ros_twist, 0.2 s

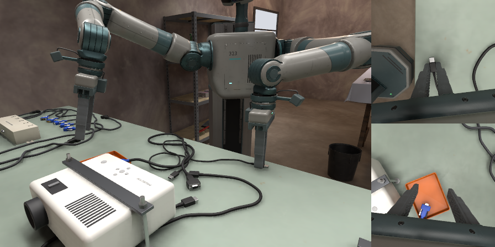R 536 -604 925, 3 -26 -96, -99 -12 0, 72. L 591 -97 814, 0 0 -100, 84 -54 0, 15. Camera 1194 -345 1137, -95 6 -30, 7 100 -4

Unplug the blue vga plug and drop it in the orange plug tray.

right_twist: {linear: {x: 0.005, y: 0.094, z: -0.058}, angular: {x: 0.17, y: 0.01, z: -0.34}}
right_gripper: {position: 0.062}
left_twist: {linear: {x: 0.000, y: -0.001, z: 0.030}, angular: {x: 0.00, y: 0.00, z: 0.00}}
left_gripper: {position: 0.035}
